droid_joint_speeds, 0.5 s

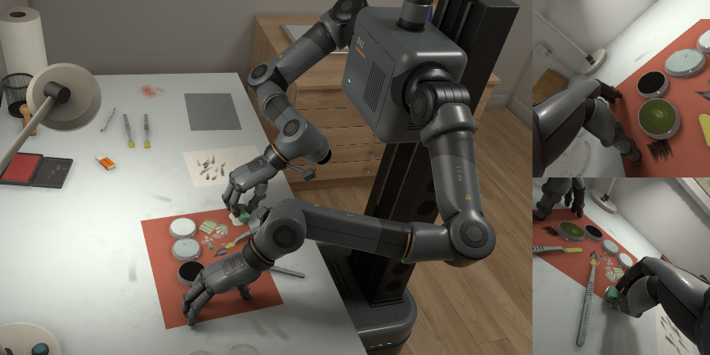R joints 51 9 -76 102 8 -96 88, 458 166 29, 10 1 -100, 99 8 10, 15, tips 17 31 124, 25 63 125, 6 62 125, -13 40 65. L joints 3 61 -12 110 40 -59 33, 565 404 15, 2 1 -100, -100 -7 -2, 96, tips 17 13 122, 29 -106 123, 6 -107 125, -18 -107 121. Torso joints 567. Camera 743 1030 854, -28 -73 -62, -96 26 12

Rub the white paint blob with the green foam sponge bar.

[0.01, 0.01, -0.04, -0.02, 0.01, 0.03, 0.04, 1.00, 0.000, 0.000, 0.000, 0.000, 0.000, 0.000, 0.000, 0.000, 0.000, 0.000, 0.000, 0.000, 0.00, 0.00, 0.00, 0.00, 0.00, 0.00, 0.00, 0.00, 0.000, 0.000, 0.000, 0.000, 0.000, 0.000, 0.000, 0.000, 0.000, 0.000, 0.000, 0.000, 0.001]
